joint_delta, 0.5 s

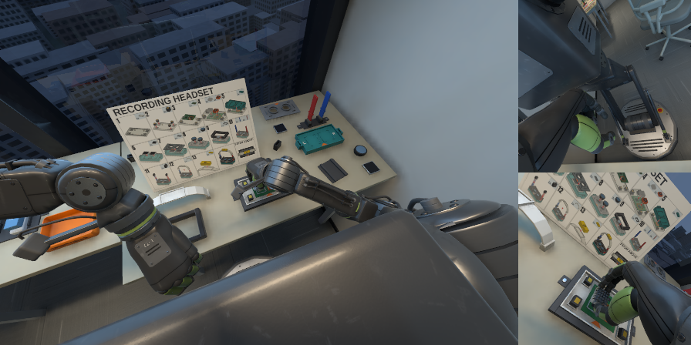R joints 13 31 -42 132 7 -91 46, 372 -117 74, 0 0 -100, 99 10 0, 26, tips 15 26 124, 24 68 125, 6 67 125, -10 42 57, -22 42 52. L joints 99 43 -104 140 124 -67 -75, 168 111 212, 0 0 -100, 95 33 0, 14, tips 15 -26 124, 15 -67 125, 6 -44 74, -10 -40 66, -22 -39 59. Torso joints 448. Base. Head -20 58. Camera 86 -24 622, 50 -18 -85, -34 -94 0

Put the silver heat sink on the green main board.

R467513506477463529536485t501509498i499496499m500496499r500500500l500500500 L500500500500500500500501t500501500i500500500m500500500r500500500l500500500 B500500500
